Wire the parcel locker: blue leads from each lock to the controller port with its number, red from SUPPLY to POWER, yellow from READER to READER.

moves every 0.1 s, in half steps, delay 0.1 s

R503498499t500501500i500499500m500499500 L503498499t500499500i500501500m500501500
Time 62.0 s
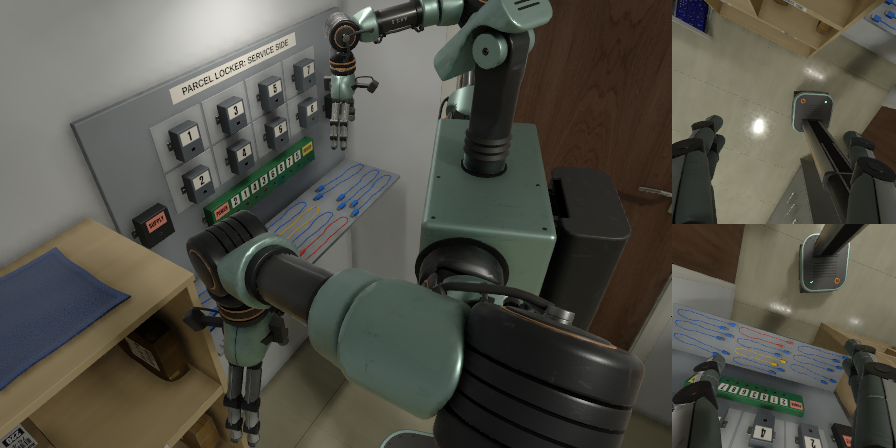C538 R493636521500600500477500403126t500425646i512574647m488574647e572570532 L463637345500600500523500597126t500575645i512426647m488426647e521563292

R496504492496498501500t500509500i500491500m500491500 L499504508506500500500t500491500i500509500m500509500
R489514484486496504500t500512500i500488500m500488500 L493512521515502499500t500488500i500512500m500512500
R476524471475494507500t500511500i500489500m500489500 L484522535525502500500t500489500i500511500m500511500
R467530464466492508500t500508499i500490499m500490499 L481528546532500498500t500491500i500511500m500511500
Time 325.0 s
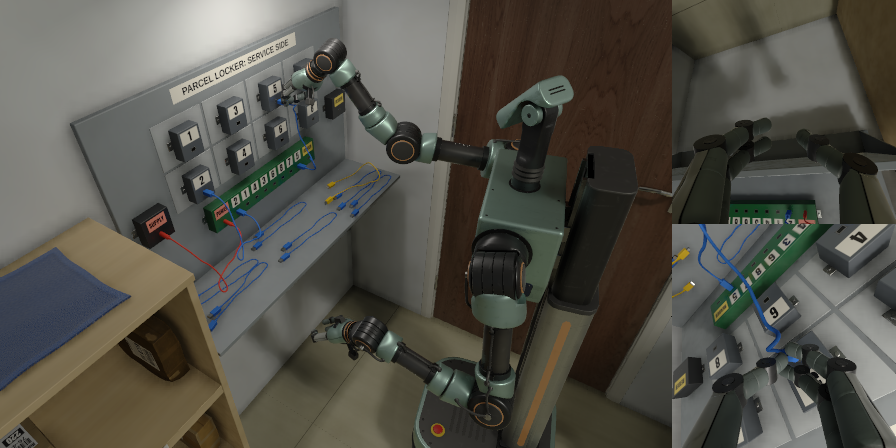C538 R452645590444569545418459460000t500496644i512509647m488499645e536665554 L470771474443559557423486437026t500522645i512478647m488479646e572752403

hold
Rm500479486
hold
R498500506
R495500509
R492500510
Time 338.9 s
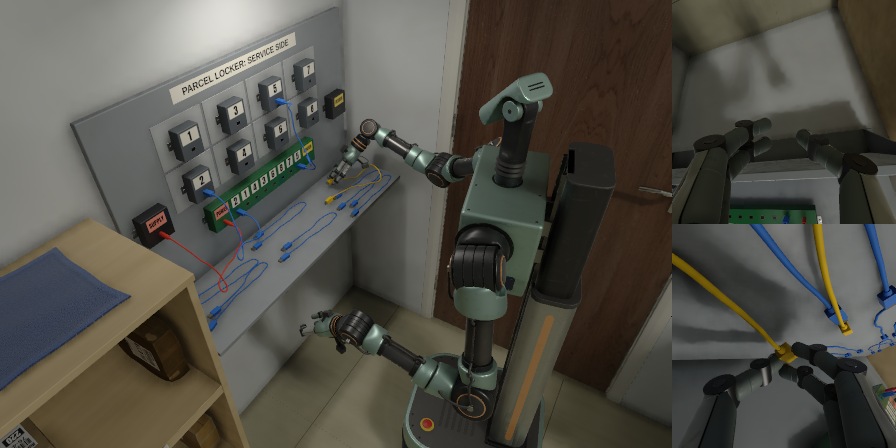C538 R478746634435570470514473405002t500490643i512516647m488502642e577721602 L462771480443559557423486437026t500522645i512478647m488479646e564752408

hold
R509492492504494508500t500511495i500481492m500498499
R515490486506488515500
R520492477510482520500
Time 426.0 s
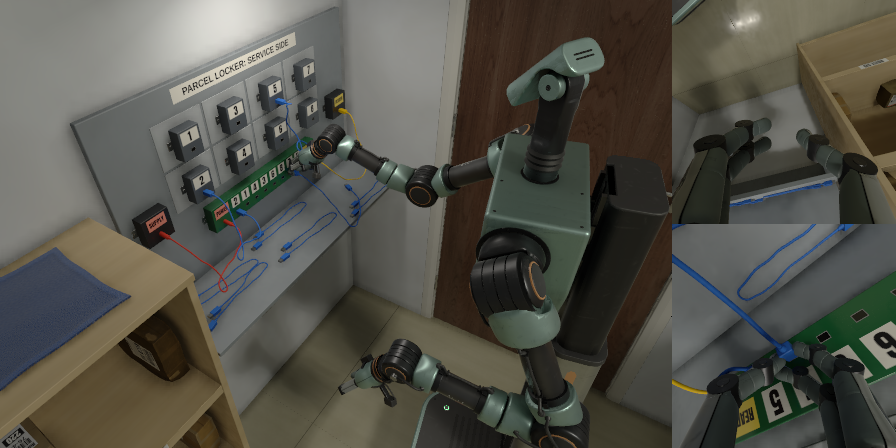C538 R450712598445572544418466454000t500493643i512516648m488496640e549694539 L491759422452582532424480438026t500522645i512478647m488479646e588715367

R483508513502502501500
hold
hold
hold
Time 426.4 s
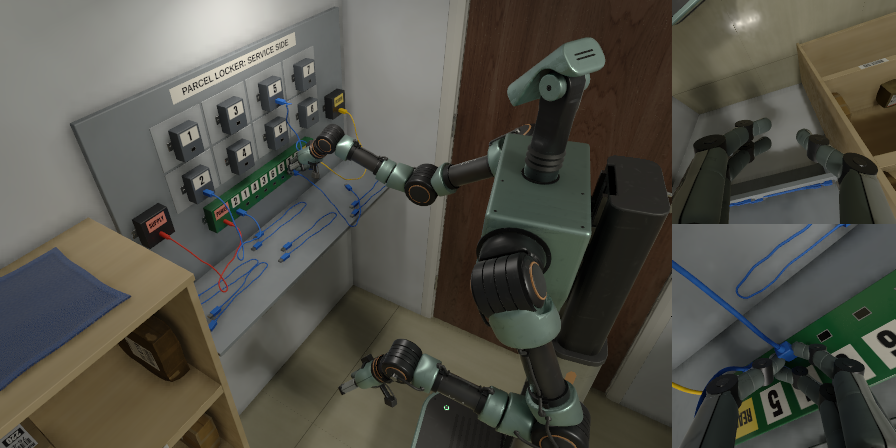C538 R449713599445571544418466454000t500492643i512516647m488496640e548692539 L491759422452582532424480438026t500522645i512478647m488479646e588715367

R494502506t500524486i500474489m500492496
R502496501500500500500t500509496i500491497m500497498
R503496499t500499500i500501500m500501500
R503496499t500498500i500502500m500502500
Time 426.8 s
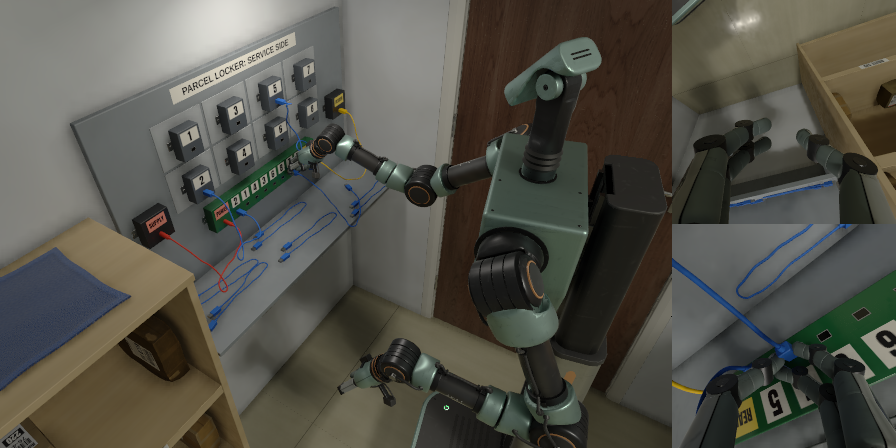C538 R450712599445572543418466453000t500491644i512517648m488496640e549693539 L490759422452582532424480438026t500522645i512478647m488479646e588715367

Rt500497500i500503500m500503500
R505498497t500497499i500504499m500504500
R508496494t500491500i500507499m500517504
R513492492t500491501i500506499m500519505
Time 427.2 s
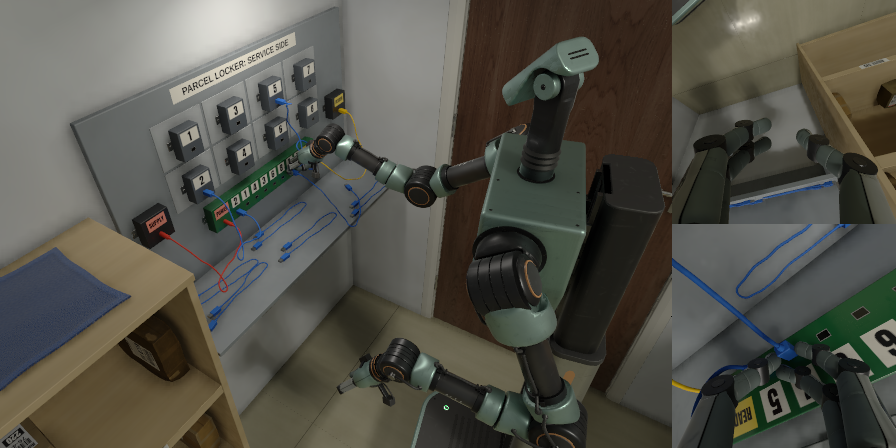C538 R450712599445572544418466453005t500488644i512520647m488499640e549694539 L490759422452582531424480438026t500522645i512478647m488479646e588715367

R526476483t500492502i500501500m500518505
R542462474t500494501m500512503
R564456460501500503500t500496501
R580458448505500504500t500498500m500504501
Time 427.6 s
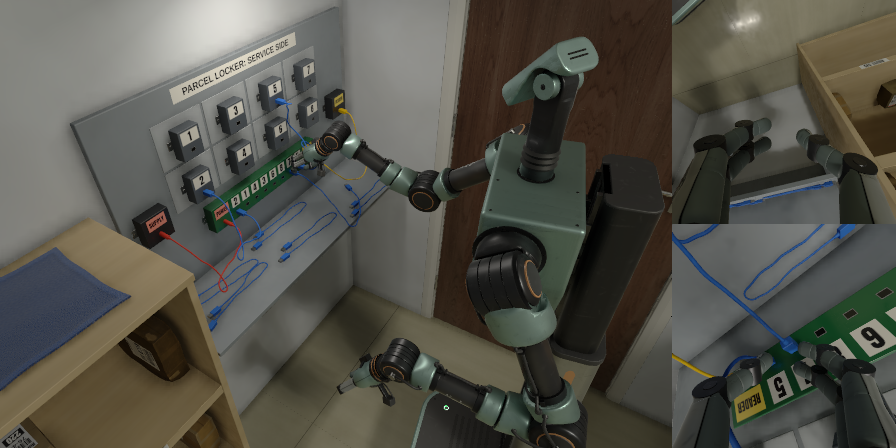C538 R456707595445571544418466454025t500478645i512523647m488519646e553697538 L490759422452582532424480438026t500522645i512478647m488479646e589715367

R589474441506500506500
R594488436510500509500
R597500435511498512500
R597504435510498514500
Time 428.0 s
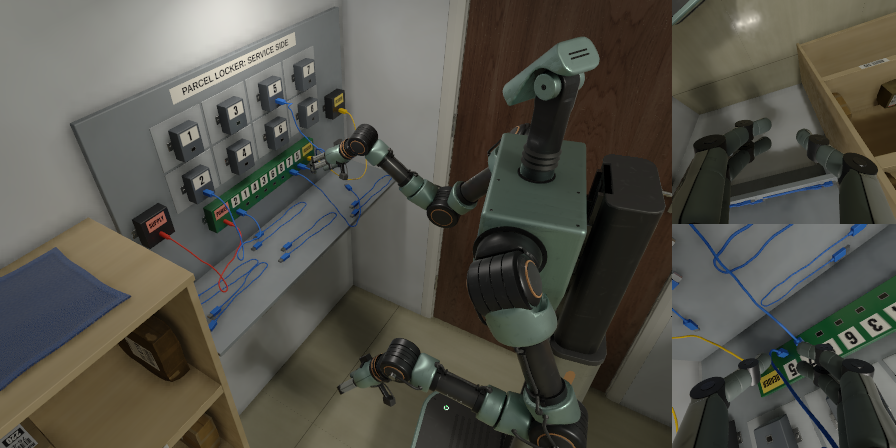C538 R474702582441565548420464451028t500477645i512522647m488521646e566710534 L490759422452582532424480438026t500522645i512478647m488479646e589715367

R596502437506498513500
R595502441503498509500
R595514455496500505500
R593530478490502499500
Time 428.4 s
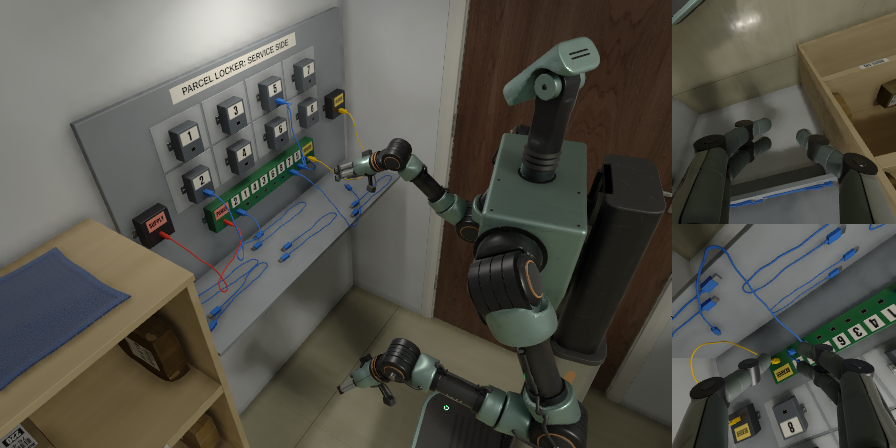C538 R493703570436558549424460449028t500477645i512522647m488521646e587720528 L490759422452582532424480438026t500522645i512478647m488479646e588715367

R592546509491506495500
R585554536498510493500
R576558552504516489500
R564558563504520482500
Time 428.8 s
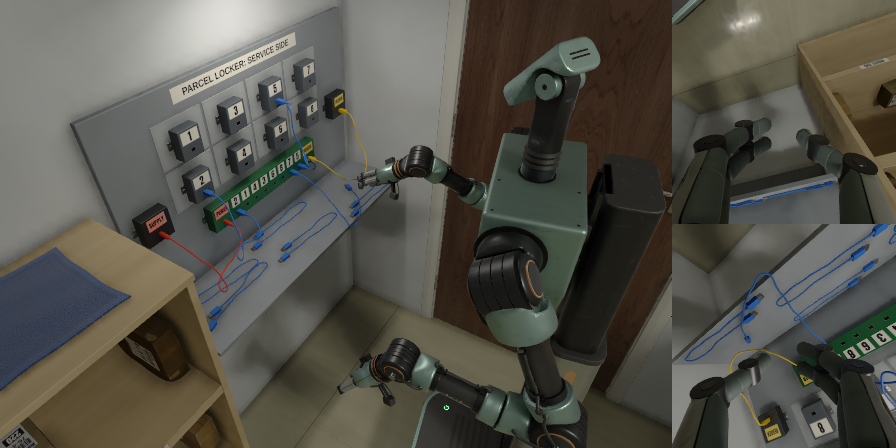C538 R511713573440562551420461454028t500477645i512522647m488521646e613716541 L490759422452582532424480438026t500522645i512478647m488479646e588715367

R545554576504524482500
R524552588502526486500
R499554592501526492500
R479556592501526496500
